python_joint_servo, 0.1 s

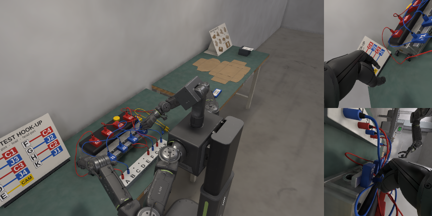R joints 83 60 -99 124 102 -17 -91, 460 -58 122, 70 41 -58, -49 87 3, 0, tips 4 33 102, 13 51 106, 5 38 53, -8 36 47, -18 35 43. L joints 98 116 -81 131 88 -53 -1, 378 430 236, 30 12 -95, -92 29 -25, 15, tips 12 -20 104, 13 -58 105, 5 -36 62, -8 -34 56, -18 -33 50. Torso joints 654. Base. Camera -352 849 1137, 48 -66 -58, -81 -59 1
right.servo_j([1.453, 1.048, -1.730, 2.164, 1.777, -0.300, -1.583])
right.gripper.move(0.000)
right.move_thumb(0.004, 0.033, 0.102)
right.move_index(0.013, 0.051, 0.106)
right.move_middle(0.005, 0.038, 0.053)
right.move_ring(-0.008, 0.036, 0.047)
right.move_little(-0.018, 0.035, 0.043)
left.servo_j([1.718, 2.019, -1.416, 2.292, 1.530, -0.924, -0.024])
left.gripper.move(0.015)
left.move_thumb(0.012, -0.020, 0.104)
left.move_index(0.013, -0.058, 0.105)
left.move_middle(0.005, -0.036, 0.062)
left.move_ring(-0.008, -0.034, 0.056)
left.move_little(-0.018, -0.033, 0.050)
torso.move(0.654)
base.move(0.000, 0.000, 0.000)

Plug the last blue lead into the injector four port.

right.servo_j([1.450, 1.045, -1.733, 2.154, 1.776, -0.306, -1.586])
right.move_thumb(0.015, 0.054, 0.093)
right.move_index(0.019, 0.022, 0.092)
right.move_ring(-0.008, 0.037, 0.047)
right.move_little(-0.018, 0.035, 0.044)
left.servo_j([1.718, 2.013, -1.414, 2.290, 1.527, -0.927, -0.019])
left.move_ring(-0.008, -0.034, 0.055)
left.move_little(-0.017, -0.033, 0.049)
